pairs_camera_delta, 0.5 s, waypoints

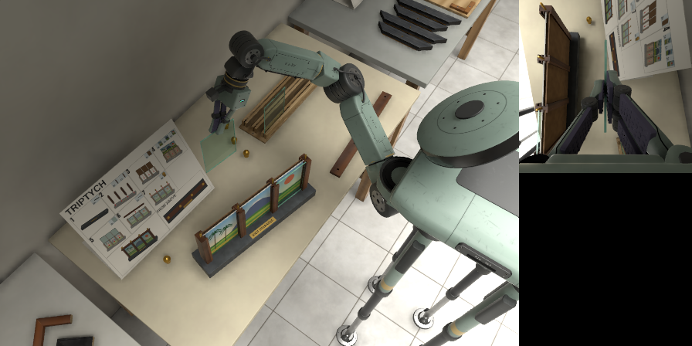R -113 -126 1263, -33 72 61, -68 -63 38, 3. Base. Camera 1360, 0 -53 -85

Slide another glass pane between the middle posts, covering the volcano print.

position x=+52 y=+66 z=-86 rotation rx=-1.7 ry=-0.6 rz=+1.9 grip=-3 | base forward=+0 left=+0 turn_left=+0.0
